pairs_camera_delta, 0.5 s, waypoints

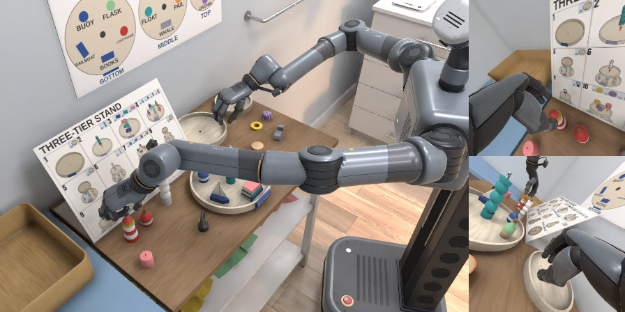R -30 -122 1437, -32 78 53, -80 8 -59, 24, tips 17 27 124, 25 67 124, 6 67 125, -13 40 67. L -285 138 1106, -6 58 81, 95 -21 22, 42, tips 16 -17 124, 26 -76 124, 6 -76 125, -13 -40 66. Base. Camera 970, 0 -74 -68

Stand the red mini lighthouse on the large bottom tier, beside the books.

R: position x=+2 y=-17 z=+48 rotation rx=-5.1 ry=+9.6 rz=+18.7 thumb thumb_x=+0 thumb_y=+0 thumb_z=+0 index index_x=+0 index_y=+0 index_z=+0 middle middle_x=+0 middle_y=+0 middle_z=+0 ring ring_x=+0 ring_y=+0 ring_z=+0 | L: position x=+0 y=+0 z=+0 thumb thumb_x=+0 thumb_y=+0 thumb_z=+0 index index_x=+0 index_y=+0 index_z=+0 middle middle_x=+0 middle_y=+0 middle_z=+0 ring ring_x=+0 ring_y=+0 ring_z=+0
